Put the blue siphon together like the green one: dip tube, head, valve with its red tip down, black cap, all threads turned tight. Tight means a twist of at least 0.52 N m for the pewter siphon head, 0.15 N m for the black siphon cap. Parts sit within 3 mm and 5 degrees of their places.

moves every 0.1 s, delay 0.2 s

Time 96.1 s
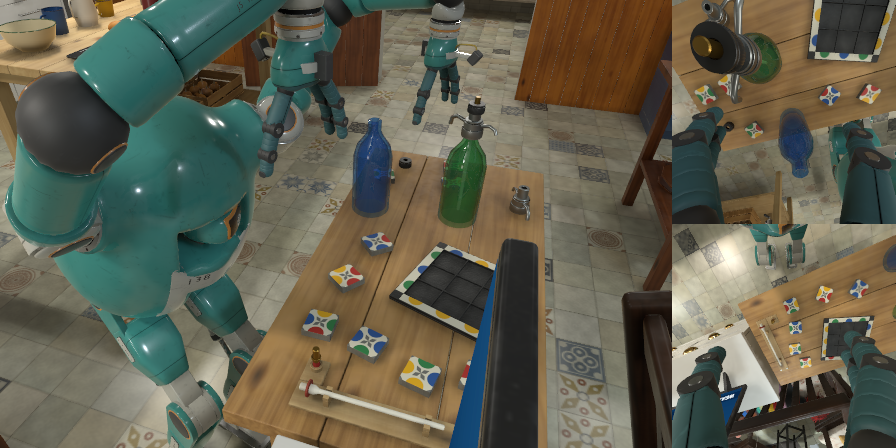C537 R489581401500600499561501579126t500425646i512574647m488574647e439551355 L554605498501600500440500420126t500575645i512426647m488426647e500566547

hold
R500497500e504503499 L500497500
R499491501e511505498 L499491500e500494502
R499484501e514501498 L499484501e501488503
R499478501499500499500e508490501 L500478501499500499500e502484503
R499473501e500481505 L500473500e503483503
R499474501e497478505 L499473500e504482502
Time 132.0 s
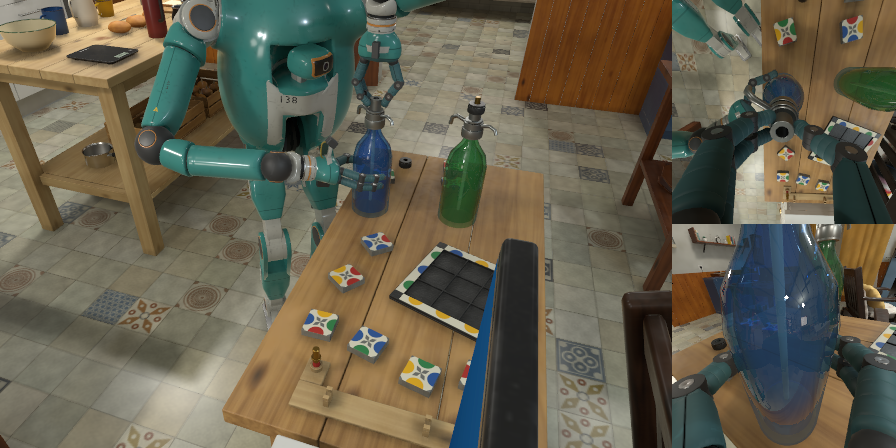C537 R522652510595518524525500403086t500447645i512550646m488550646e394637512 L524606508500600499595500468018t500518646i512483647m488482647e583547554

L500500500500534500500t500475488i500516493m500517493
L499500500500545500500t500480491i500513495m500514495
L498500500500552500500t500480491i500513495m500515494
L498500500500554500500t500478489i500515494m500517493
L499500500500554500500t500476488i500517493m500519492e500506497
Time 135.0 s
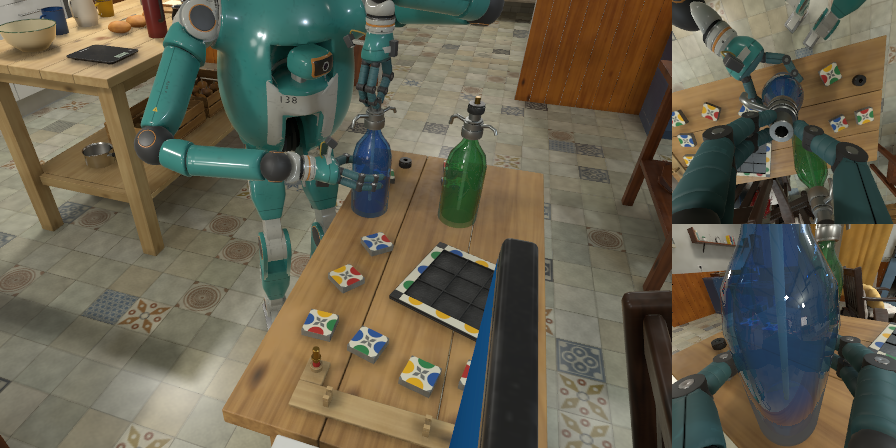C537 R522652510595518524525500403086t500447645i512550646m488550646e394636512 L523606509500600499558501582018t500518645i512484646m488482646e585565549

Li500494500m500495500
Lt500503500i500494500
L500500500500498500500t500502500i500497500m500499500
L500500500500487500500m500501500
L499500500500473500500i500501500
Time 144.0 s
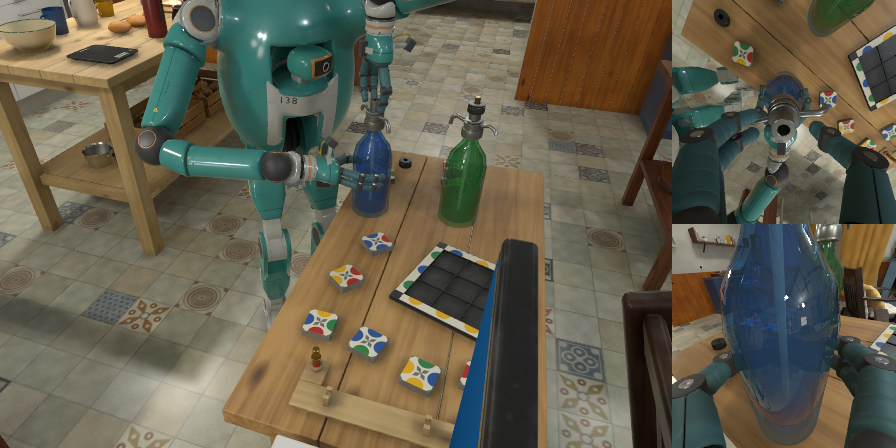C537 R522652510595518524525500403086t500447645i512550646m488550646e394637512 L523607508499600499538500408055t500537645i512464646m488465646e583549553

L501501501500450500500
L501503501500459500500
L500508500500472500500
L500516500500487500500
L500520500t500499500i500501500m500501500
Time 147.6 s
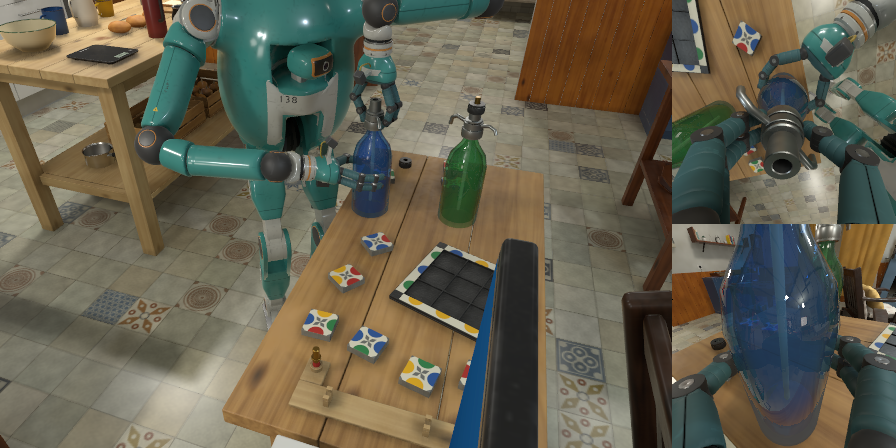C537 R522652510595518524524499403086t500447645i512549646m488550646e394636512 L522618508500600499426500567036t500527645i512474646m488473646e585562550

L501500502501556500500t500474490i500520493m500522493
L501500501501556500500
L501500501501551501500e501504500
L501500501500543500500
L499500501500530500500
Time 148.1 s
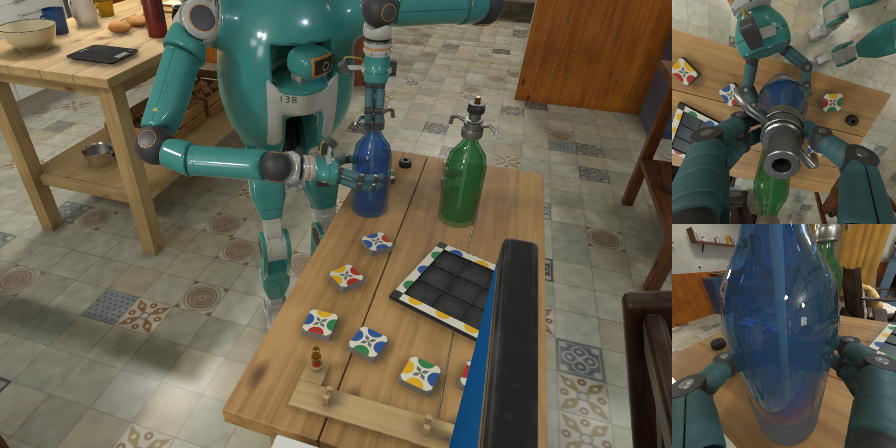C537 R522652510595518523524500403086t500447645i512549646m488550646e394636512 L523618508500600499521501598036t500526645i512474646m488473646e585566550

L498500502501515500500i500524493m500519494
hold
hold
Rt500524499i500484500m500483500 Lt500481494i500519495m500513496
Rt500508500i500494500m500494500 Lt500493498i500507499m500505499
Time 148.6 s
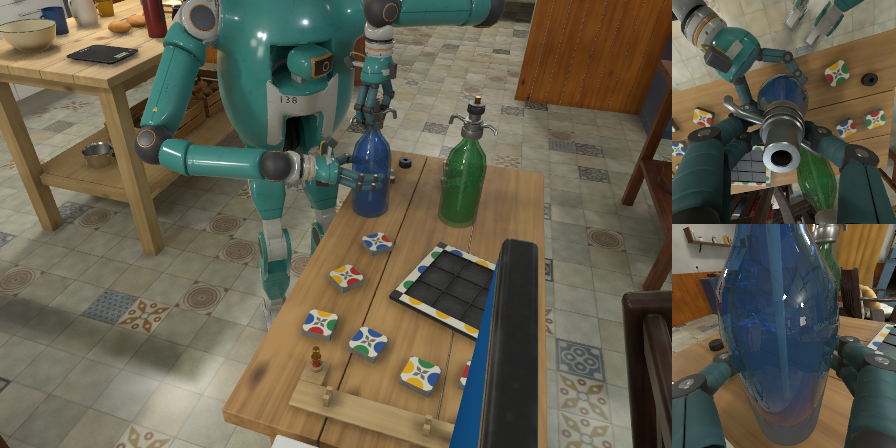C537 R522652510596518522523499403086t500446645i512548646m488549646e394636512 L523618508500600499559501581035t500526645i512472646m488476646e586567550

Rt500499500i500501500m500501500 Lt500501500i500499500m500499500
Rt500498500i500502500m500502500 Lt500502500i500498500m500498500
Rt500497500i500503500m500503500 L499501501t500503500i500497500m500497500
Rt500496500i500504500m500504500 L499500501t500504500i500496500m500496500
R500499501499499500500t500491499i500512500m500511500 L499493501t500509500i500493500m500491500
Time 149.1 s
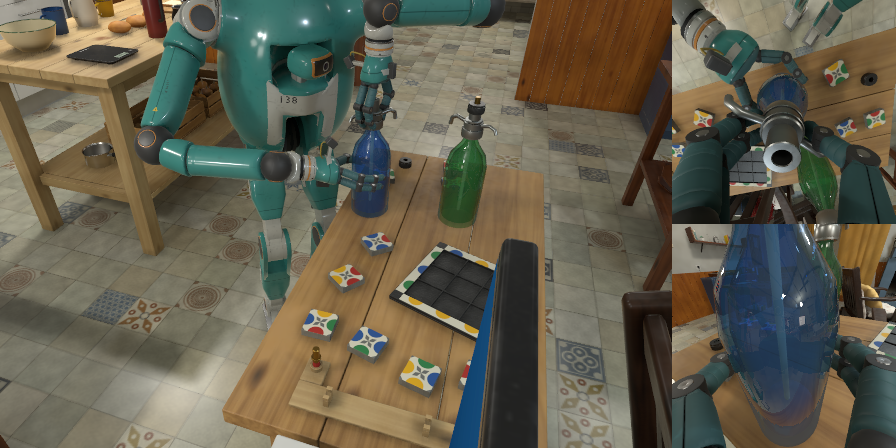C537 R522653510595518523524500403090t500444645i512551646m488551646e394636512 L523618508500600499560501580040t500528645i512469647m488473646e586567550

R499499500t500490500i500516500m500514501 L500484501t500507500m500491500
R493498498500500500500t500492500i500512500m500511501 L500472500i500495500m500492500
R484498495500500501500t500505501i500493500m500492500 L500462500m500497500
R470498491496498502500t500520500i500487500 L502455501i500501499m500501500
R459500487491495504500t500517500i500488500m500488500 L505456502i500502499e497477505
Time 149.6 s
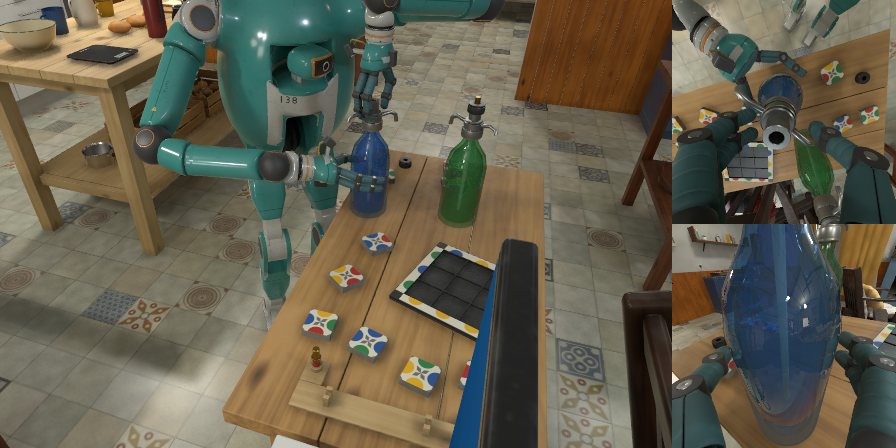C537 R520652509595519524525499403116t500433645i512566646m488566647e393636512 L523609509500600500561500579057t500536645i512461647m488462646e585563550

R452504483481490509500t500509500i500488500m500488500 L505468501i500502500e498481505
R450508479473486513500t500501500i500487500m500487500 L504481499i500502500
R451508474471484515500t500501500i500488500m500488500 L503493499
R451506469472484516500t500504500i500488500m500488500
R452503466475485515500t500507500i500488500m500488500e486462489
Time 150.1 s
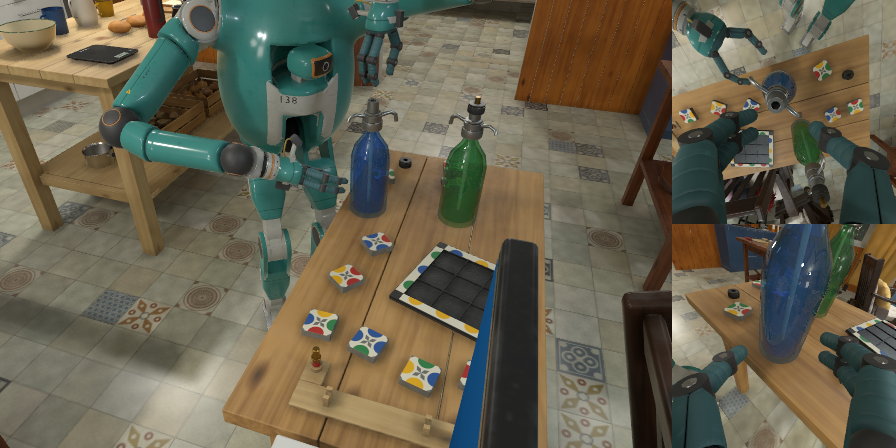C537 R495655501585543529543475413078t500450646i512545646m488545646e377625510 L525591509499600500561500579056t500537645i512463646m488464646e584553552

R453500464479486513500t500509500i500488500m500488500e488465492
R454498463482487512500t500509500i500488500m500488500
R455498463483488512500t500511500i500488500m500488500
R455497463485489512500t500512500i500495500m500495500
R455496463487490511500t500512500i500495500m500495500
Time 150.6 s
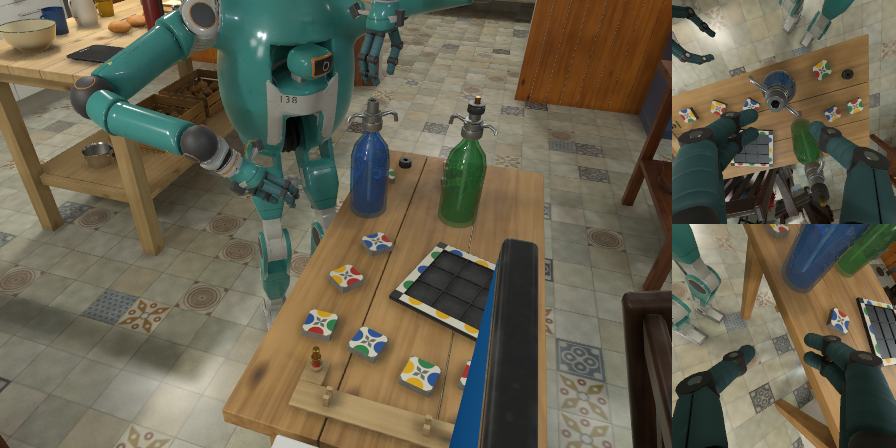C537 R468656482562575525572459444051t500460646i512528647m488528647e369605506 L525591509500600500561500579056t500537645i512464646m488464646e584553552

R456497465488490511500t500512500i500497500
R459497468490491510500t500506498i500493499m500493499
R469498476493494507500t500503500i500498500m500499500
R480499485495497505500t500506498i500497499m500496499
R491499494t500513496i500492497m500492497e499493499
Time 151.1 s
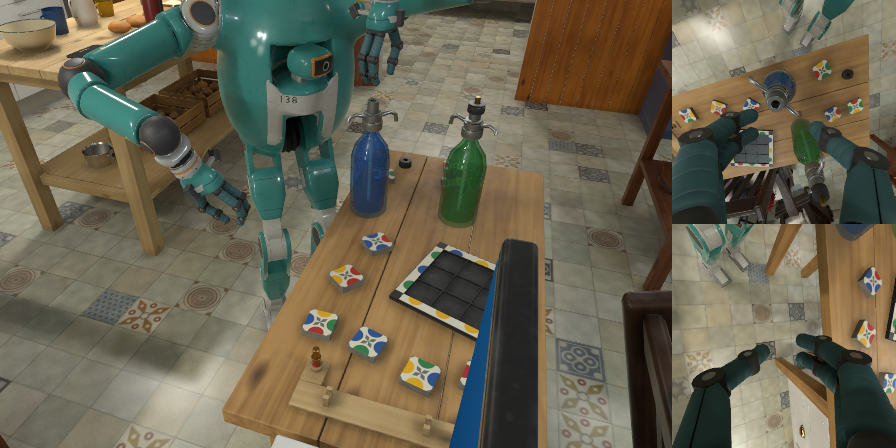C537 R443654463542590516588465467027t500476645i512520646m488520646e366596505 L525591509500600500561500579056t500537645i512464646m488464646e584553552

Rt500501500i500499500m500499500
Ri500503501m500504501
Ri500506502
hold
B501497505
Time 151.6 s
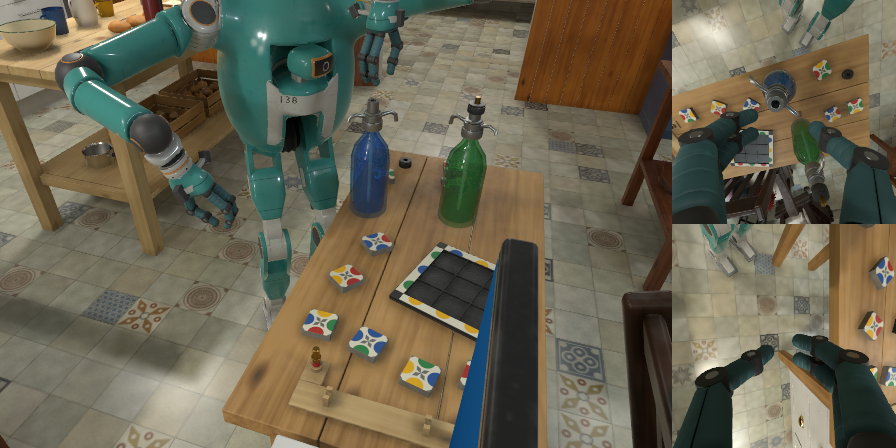C537 R439654460538591514589467470022t500479645i512518646m488518646e365593505 L525591509500600500561500579056t500537645i512464646m488464646e584553552

L500500500 B502492515
R499501499 B503487526
B505482536
B506478545
B507474553
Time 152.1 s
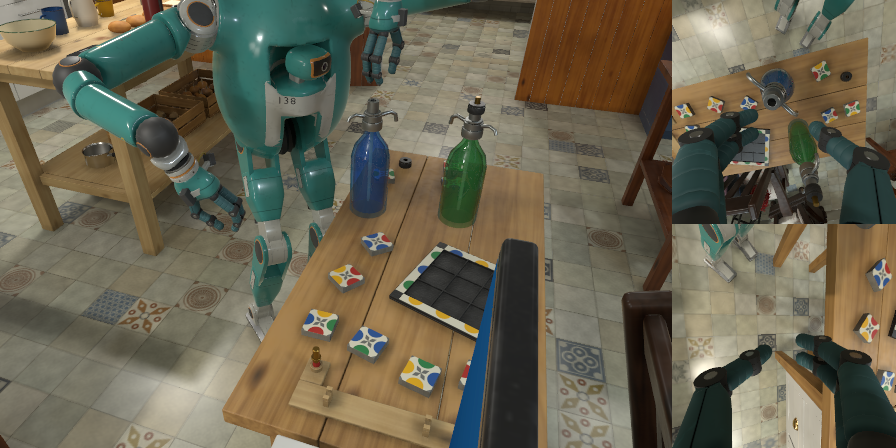C537 R444654457538591516591467475026t500478645i512521647m488521646e367593499 L527591510500600500556500583056t500537645i512464646m488464646e583553555

B508471560
B510468565
B510466568
B510465571
B511465573
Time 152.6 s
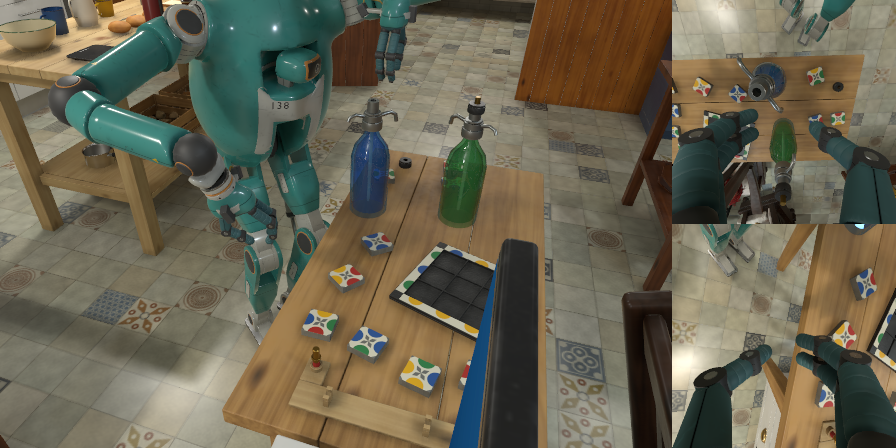C537 R463654445533591524594467496026t500478645i512521647m488521646e378593470 L532591515500600500537501593056t500537645i512464646m488464646e577553571

B511465572
B510467569
B510469565
B509471559
B507474552
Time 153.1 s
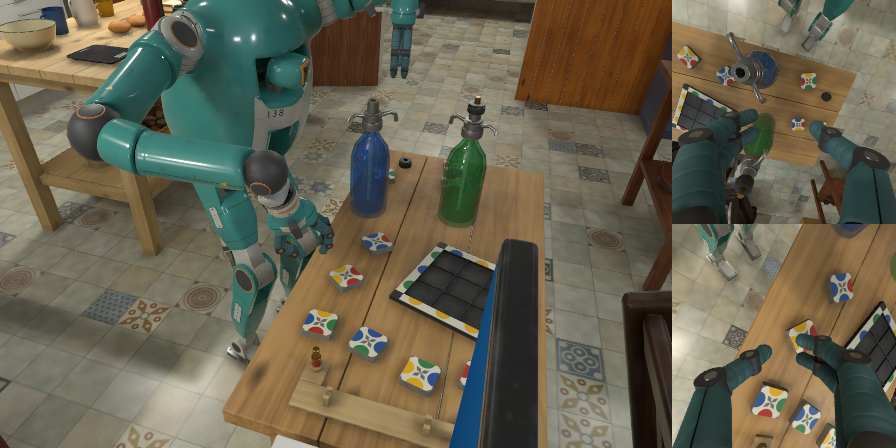C537 R490654436525591532592467521026t500478645i512521647m488521646e401593438 L537591523500600500510500599056t500537645i512464646m488464646e566553588

B506478544
B505483535
B503488525
B501493515
hold
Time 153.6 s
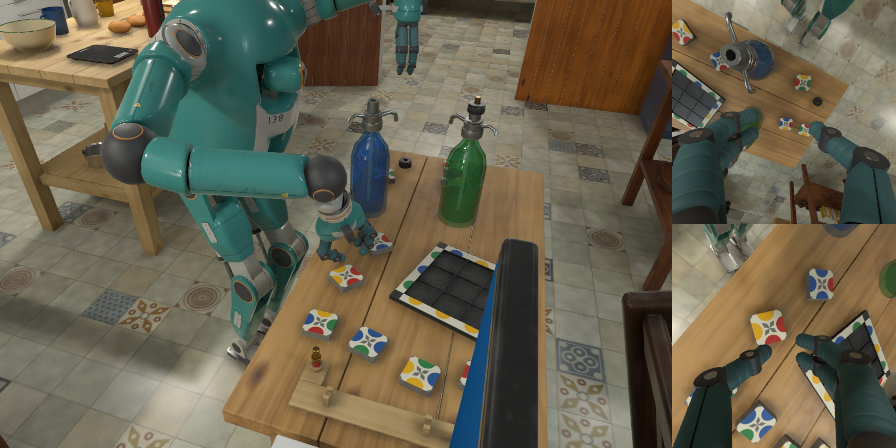C537 R508654434519591536587467537026t500478645i512521647m488521646e422593419 L539591528500600500493500600056t500537645i512464646m488464646e555553598

hold
hold
hold
hold
hold
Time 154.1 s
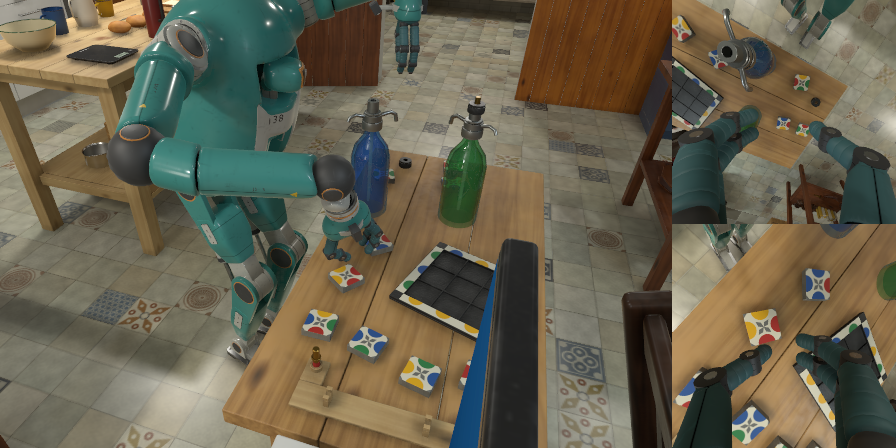C537 R509654435519591536586467538026t500478645i512521647m488521646e425593417 L540591529500600500491500600056t500537645i512464646m488464646e553553600

hold
R498499492498499500500
R496499481496497501500
R494498466492495501500
R490498454489493501500
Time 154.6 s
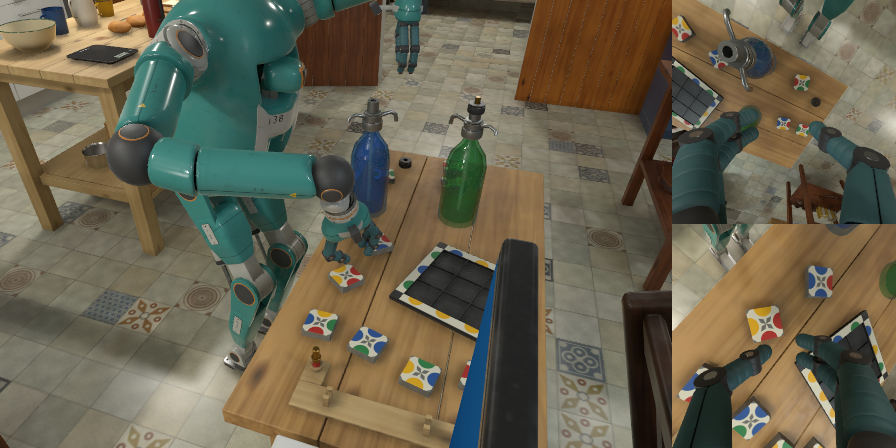C537 R509654432518592535586468540026t500478645i512521647m488521646e424593417 L540591529500600500491500600056t500537645i512464646m488464646e553553600

R487497447488492502500
R485497445488492503500
R483498445487492504500
R480499447487492505500
R479501452489493505500e499492500
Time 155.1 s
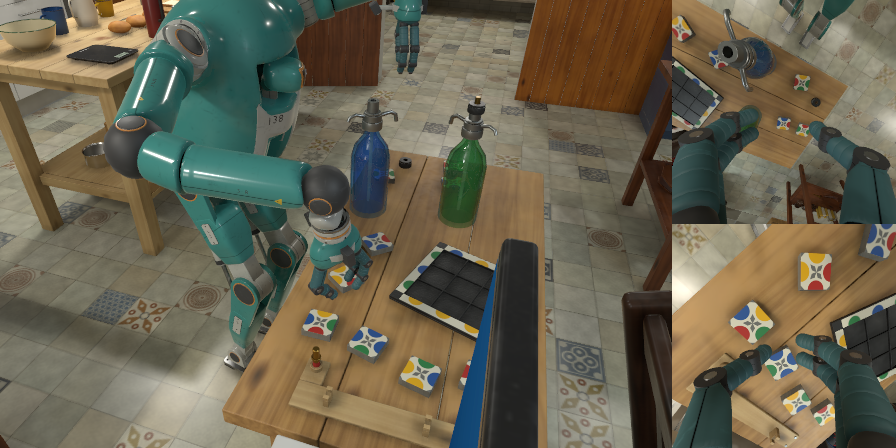C537 R501653405510598518580481557026t500478645i512521647m488521646e424589417 L540591529500600500491500600056t500537645i512464646m488464646e553553600

R479503458490494505500
R484505471493495504500
R490506485495497502500
R496504494
hold
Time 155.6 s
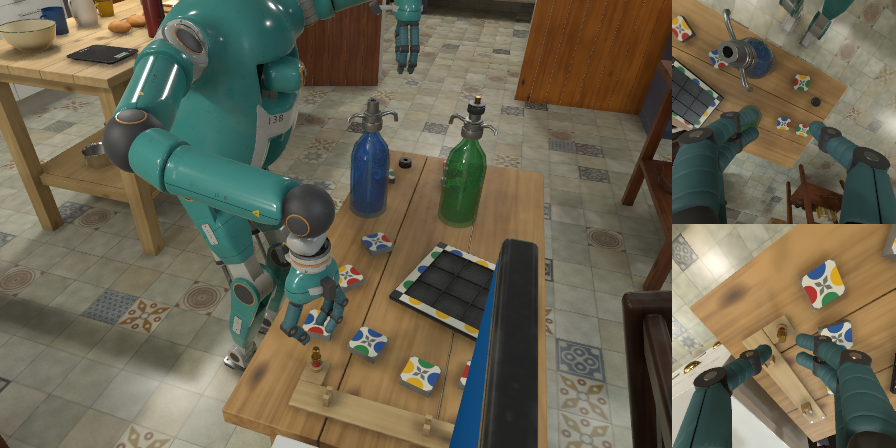C537 R491654383501600502573499568026t500478645i512521647m488521646e425587417 L540591529500600500491500600056t500537645i512464646m488464646e553553600

hold
hold
R500506501
R501512501
R501519501
R501522501t500503500i500497500m500497500
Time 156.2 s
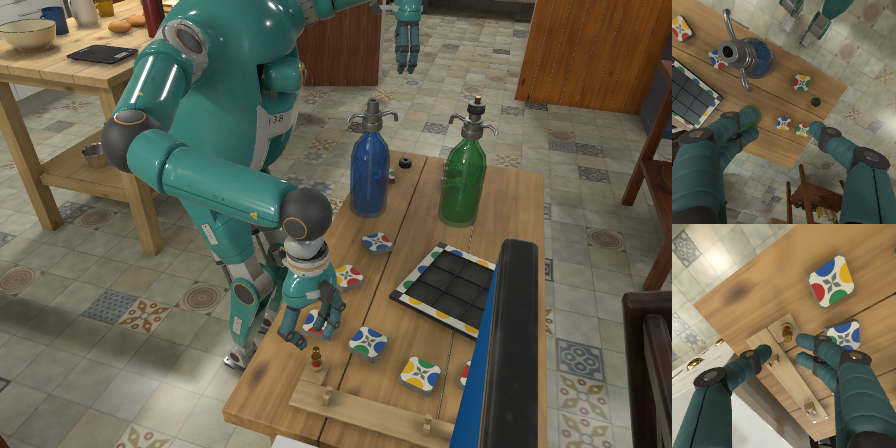C537 R490656382501600500573500568026t500478645i512521647m488521646e424587417 L540591529500600500491500600056t500537645i512464646m488464646e553553600

R500518501t500502500i500498500m500498500
R500511501i500497500m500498500
R500505501t500501500m500499500
Rt500503499i500497499m500497499
Rt500501500i500499500m500499500
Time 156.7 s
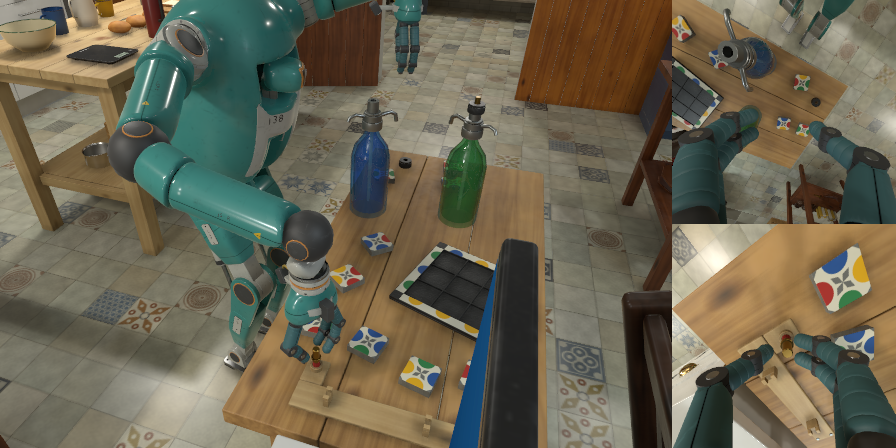C537 R490665383501600500573500568022t500480645i512519647m488519646e425592417 L540591529500600500491500600056t500537645i512464646m488464646e553553600

Rt500503499i500497499m500498499
Rt500503501i500496501m500497501
hold
Rt500503501i500496501m500497501
Rt500504500i500494500m500495500
Rt500505500i500494500m500495500
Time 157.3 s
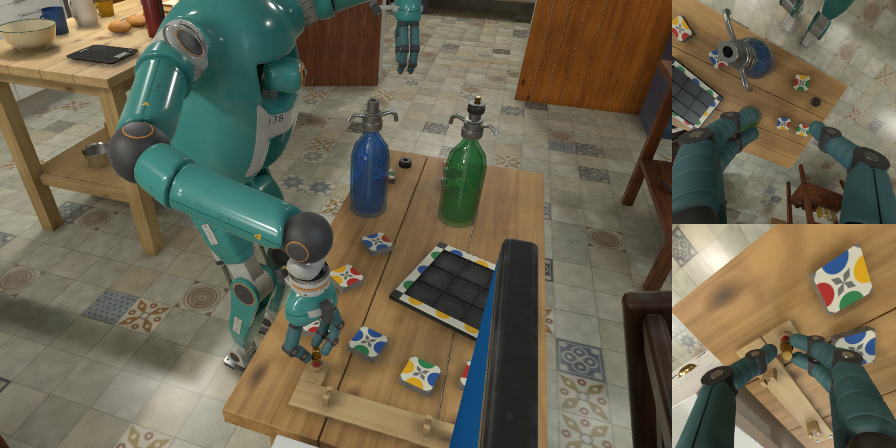C537 R490665383501600500573500568014t500484645i512514647m488515647e425592417 L540591529500600500491500600056t500537645i512464646m488464646e553553600

Rt500505500i500494500m500495500
Rt500505500i500494500m500495500
Rt500501499i500498499m500498499
Rt500502498i500498498m500497498
hold
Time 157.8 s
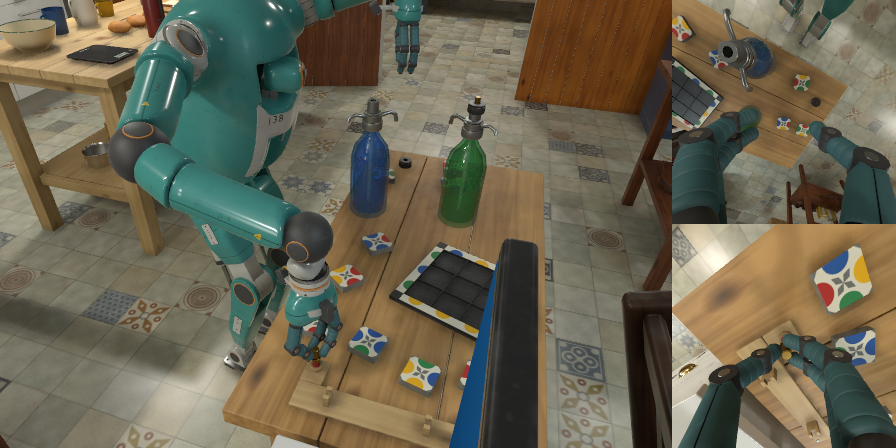C537 R490665383501600500573500568002t500489646i512506647m488511648e425592417 L540591529500600500491500600056t500537645i512464646m488464646e553553600

Rt500504499i500498499m500495499
Ri500498500
hold
hold
R500493500 L507503505
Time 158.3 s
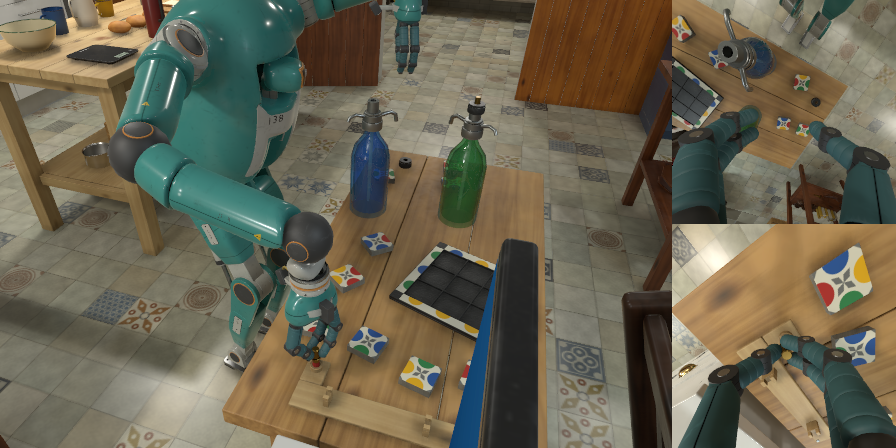C537 R490665383501600500573500568000t500490645i512504646m488510647e425592417 L540591529500600500491500600056t500537645i512464646m488464646e553553600

R501484503 L515506511
R505470515500502501500 L525509519
R509460527500504501500 L532512523
R512459537500505500500 L527510519
R513464544501505500500e499483499 L515506511
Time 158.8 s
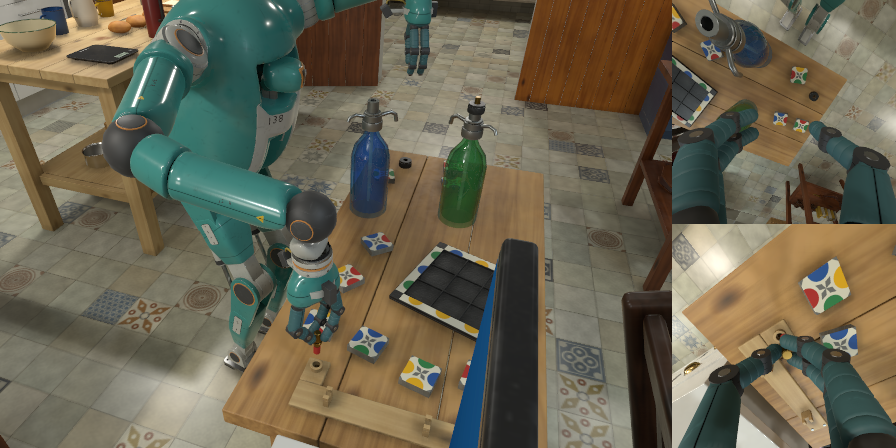C537 R492656387500600500575500567000t500490645i512504646m488510647e424589417 L548595534500600500491500600056t500537645i512464646m488464646e554556605

R514467547501505500500e504485500 L506503505
R514469548501505500500t500504499m500495498 L502501501
R515469550501505500500t500503499
R514471550501505501500
R514471550500505501500
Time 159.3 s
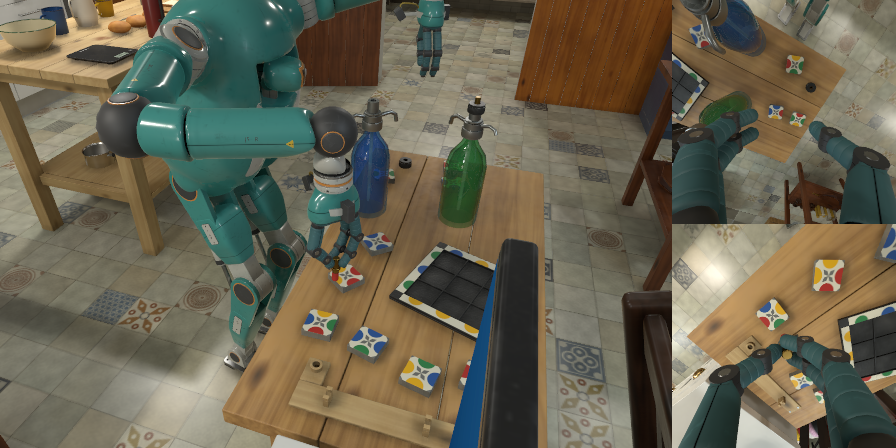C537 R500637412500600500581500559000t500490645i512504646m488510647e424580416 L554597539500600500491500600056t500537645i512464646m488464646e554558611

R513471550500505500500
R513471551501505500500
R512471551501505500500
R512471550501505500500e531482509
R513471551501505501500e532475511
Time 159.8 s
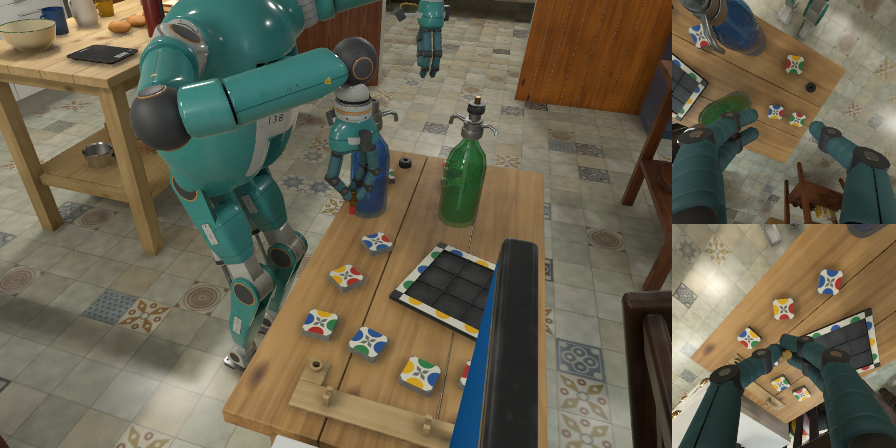C537 R508621440500600500586500551000t500490645i512504646m488510647e437578418 L554597539500600500491500600056t500537645i512464646m488464646e554558611

R512472551501505501500e533473515
R512472552500505500500e532471518
R512472552500505500500e532471521
R511474552501504500500e533475524
R512474552501504500500e531472528
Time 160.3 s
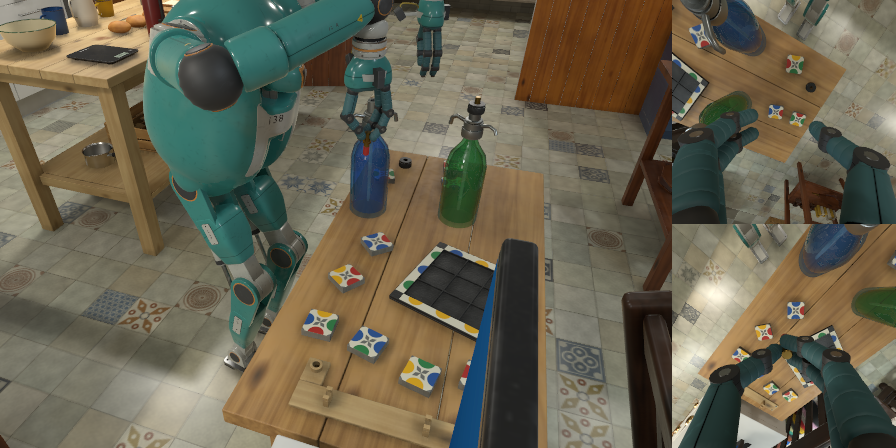C537 R515605468500600499590500543000t500490645i512504646m488510647e455565425 L554597539500600500491500600056t500537645i512464646m488464646e554558611

R512476552500504500500e530474531
R511480550500504500500e529480532
R509486545501504500500
R507492532
R505497519
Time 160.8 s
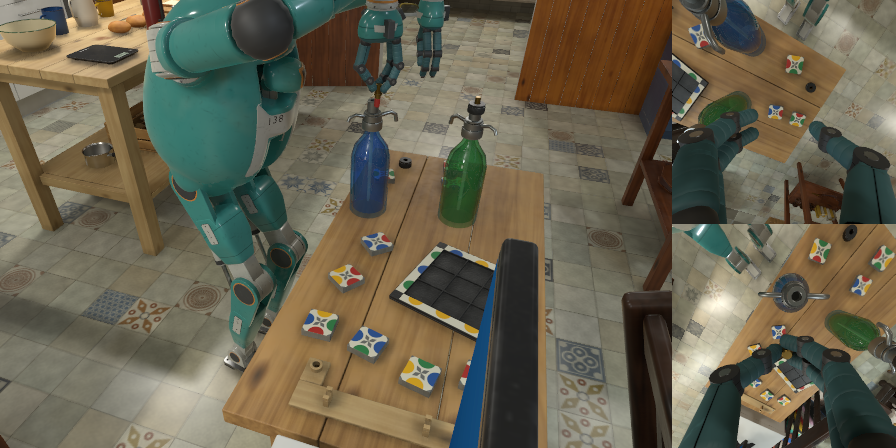C537 R522592496499600500593501536000t500490645i512504646m488510647e473551441 L554597539500600500491500600056t500537645i512464646m488464646e554558611

R502501507
hold
R500500500
hold
R499500501
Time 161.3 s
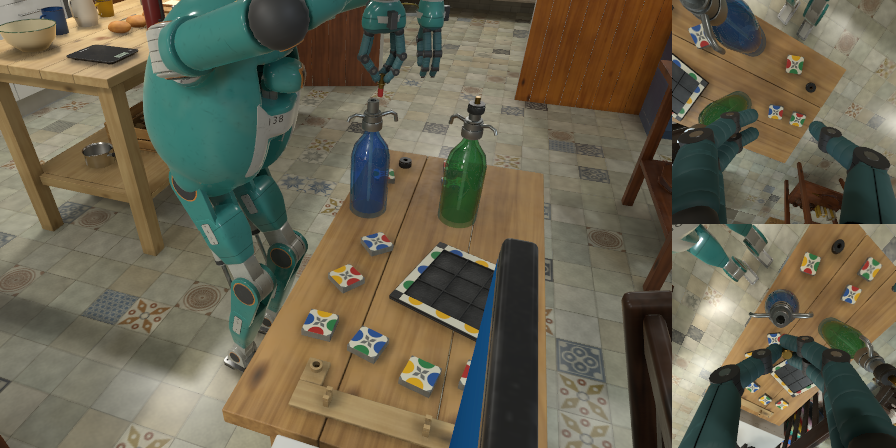C537 R524591503500600500594500534000t500490645i512504646m488510647e478549447 L554597539500600500491500600056t500537645i512464646m488464646e554558611

R497502503500501499500
R494505506501501498500
R492507509501500498500
R492509509501500498500
R495511506501500498500
R498512502
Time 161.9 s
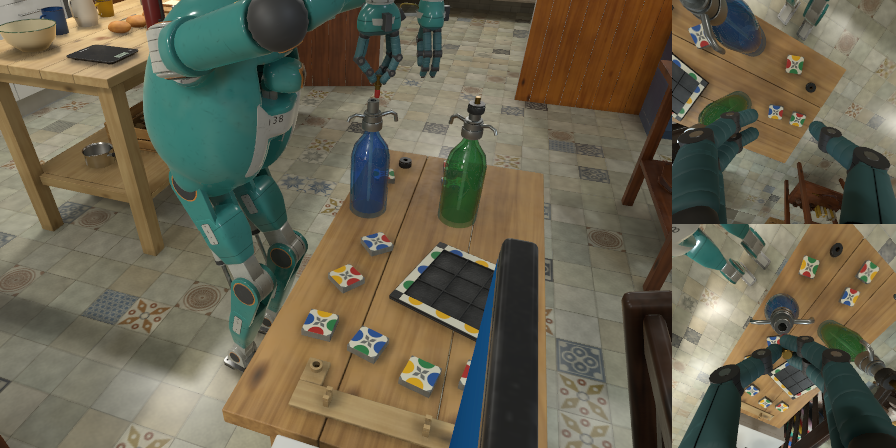C537 R522593506502600501594498534000t500490645i512504646m488510647e478550447 L554597539500600500491500600056t500537645i512464646m488464646e554558611

R500512500
R500513500
R500512500
R500509500
R500505500
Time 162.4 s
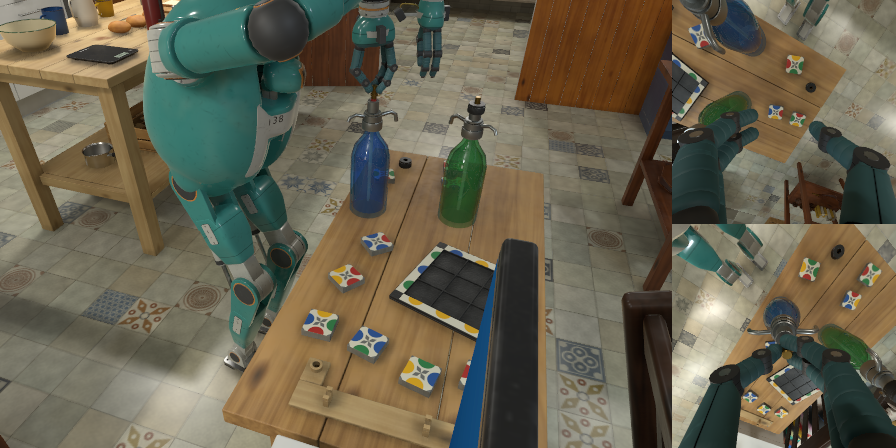C537 R521600508504600502594496534000t500490645i512504646m488510647e478553445 L554597539500600500491500600056t500537645i512464646m488464646e554558611

hold
hold
Rt500501500m500498499 L500505501500493500500t500496500i500505500m500505500
R500501500500499500500t500499500m500500501 L500512502500483500500
Rt500498500i500502500m500502500 L500521499500470500500t500500501i500500501m500501500e500503504
